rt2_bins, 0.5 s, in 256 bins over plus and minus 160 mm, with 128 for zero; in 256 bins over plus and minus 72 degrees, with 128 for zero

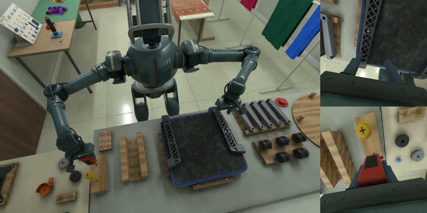R 463 -411 185, 1 0 -100, 6 -100 0, 42. L 365 326 222, 0 0 -100, 1 -100 0, 60. Base. Camera 771 -80 968, -57 8 -82, 18 98 -3

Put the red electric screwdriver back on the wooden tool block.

0 128 128 112 128 128 128 181 128 128 128 128 128 128 115 128 128 128
